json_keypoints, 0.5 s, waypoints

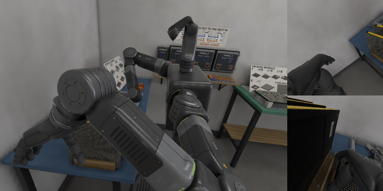R 372 27 92, 2 40 -92, 100 2 4, 89, tips 15 -5 124, 23 99 126, 6 98 126, -10 40 66, -21 39 60. L 354 474 349, 0 0 -100, -100 0 0, 96, tips 15 12 123, 21 -106 124, 4 -106 125, -13 -107 122, -28 -104 102. Base. Camera 139 706 651, 8 -89 -44, -99 -13 7
{"right": {"points": [368.9, -21.7, 201.7, 317.3, 25.2, 89.9, 425.9, 27.8, 93.8], "thumb": [15.0, -5.1, 124.3], "index": [23.3, 98.9, 125.7], "middle": [6.1, 98.3, 125.7], "ring": [-9.9, 40.2, 66.2], "little": [-21.2, 39.4, 59.8]}, "left": {"points": [354.5, 474.0, 469.5, 296.3, 473.9, 349.5, 412.3, 474.0, 349.4], "thumb": [15.0, 12.0, 123.1], "index": [21.1, -105.7, 124.2], "middle": [4.0, -106.2, 125.3], "ring": [-12.6, -106.9, 121.5], "little": [-28.2, -104.4, 102.2]}, "base": [0.0, 0.0, 0.000]}

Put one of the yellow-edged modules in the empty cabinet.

{"right": {"points": [372.6, -51.3, 182.8, 321.1, -4.2, 71.0, 429.9, -1.8, 75.0], "thumb": [15.1, -4.7, 124.3], "index": [23.3, 98.8, 125.8], "middle": [6.1, 98.0, 125.6], "ring": [-9.9, 40.2, 66.3], "little": [-21.1, 39.4, 59.4]}, "left": {"points": [354.8, 473.8, 469.5, 296.5, 473.7, 349.6, 412.5, 473.8, 349.3]}, "base": [0.1, 0.1, 0.000]}
